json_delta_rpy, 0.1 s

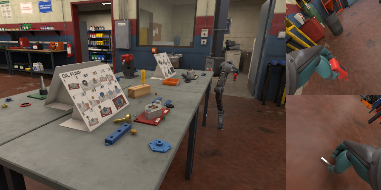R 4 -355 37, 6 17 -98, -37 -91 -18, 31, tips 15 24 125, 21 70 125, 4 70 126, -13 69 122. L 499 220 690, 0 0 -100, -91 42 0, 36, tips 15 -21 124, 22 -71 125, 4 -72 125, -13 -64 121. Base. Camera -1407 -2591 1237, 12 95 -29, 99 -12 1

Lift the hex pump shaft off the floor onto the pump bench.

{"right": {"position": {"x": -0.4, "y": -0.2, "z": 0.0}, "rotation": {"roll": 0.1, "pitch": 0.0, "yaw": 0.1}, "grip": 0.36}, "left": {"grip": 0.22}}
